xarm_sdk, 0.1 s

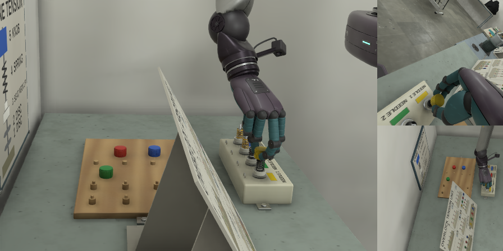R 331 121 80, 0 0 -100, -47 88 0, 16, tips 13 30 124, 24 60 126, 6 61 125, -10 43 56, -22 42 51. Base. Camera 511 1062 423, -4 -95 -30, -100 3 5
arm.set_servo_cartesian([330.8, 121.1, 80.3, 179.9, -0.2, -152.1])
arm.set_gripper_position(138)
arm.move_thumb(13.4, 30.1, 123.9)
arm.move_index(23.6, 60.1, 125.5)
arm.move_middle(5.8, 61.4, 124.5)
arm.move_ring(-10.2, 43.0, 55.9)
arm.move_little(-21.9, 42.1, 50.7)
base.move(0.0, 0.0, 0.0)

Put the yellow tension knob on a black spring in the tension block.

arm.set_servo_cartesian([331.7, 121.3, 79.8, 180.1, 0.3, -174.7])
arm.set_gripper_position(8)
arm.move_thumb(16.7, 51.7, 116.1)
arm.move_index(21.6, 48.5, 121.3)
arm.move_middle(5.6, 53.2, 121.1)
arm.move_ring(-10.4, 43.4, 55.8)
arm.move_little(-21.4, 41.6, 51.2)
base.move(0.0, -0.1, 0.0)
